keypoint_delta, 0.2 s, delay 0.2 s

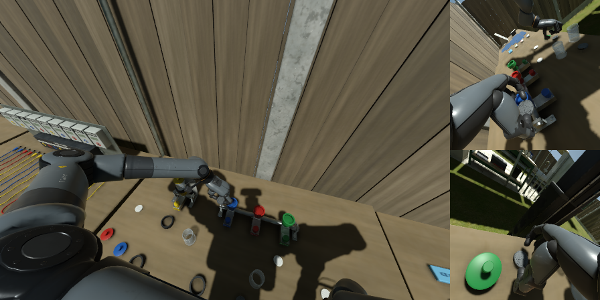R 267 757 -60, -2 100 0, -76 -2 -65, 30, tips 17 15 108, 27 78 109, 6 44 75, -13 40 67. L -19 650 351, 3 100 -1, -96 4 29, 18, tips 17 -22 108, 26 -69 109, 6 -44 68, -13 -41 61. Base. Camera 776, 0 68 73, 100 0 0

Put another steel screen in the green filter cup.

R500500501503500502496500496t500500500i500500500m500500500r500500500 L553508507505500497497500501t500498499i500503499m500500500r500500500 B500500500
